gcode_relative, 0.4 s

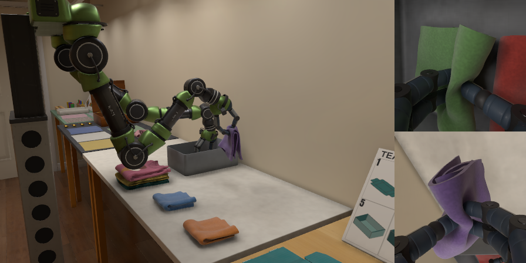R 608 -283 257, 38 1 -93, -87 34 -35, 3, tips 0 -9 141, 12 11 144, -12 12 145. L 653 51 58, -41 7 -91, 91 4 -41, 4, tips 0 8 141, 12 -12 145, -12 -14 146. Base. Camera -128 -1389 538, 46 86 -21, 88 -47 -3

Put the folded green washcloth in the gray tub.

T1 G91 G1 X0.0 Y0.0 Z0.0 A0.0 B0.0 C0.0 S0.0
T2 G91 G1 X-7.6 Y0.0 Z-10.8 A0.0 B0.0 C0.0 S0.0
